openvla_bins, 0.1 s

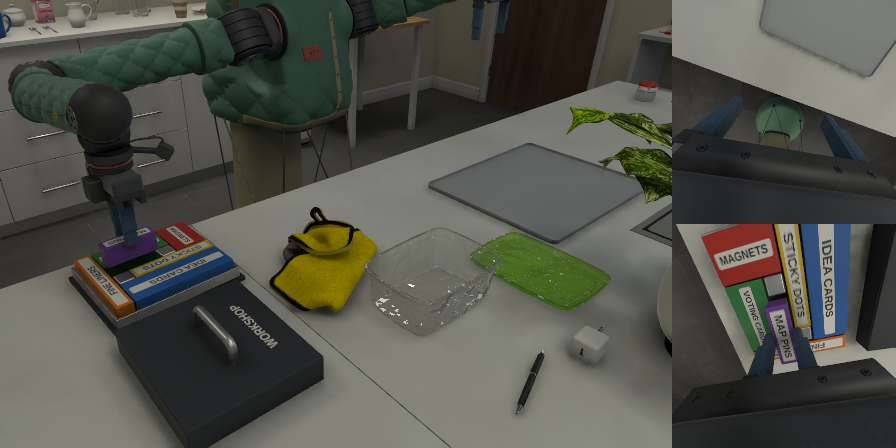R -348 17 920, 0 87 50, 67 37 -64, 26. L 382 -483 1386, 0 87 50, -68 36 -64, 110. Base. Camera 573, 0 -87 -50

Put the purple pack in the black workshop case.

128 129 128 128 128 128 2 128 128 128 128 128 128 255 128 128 128
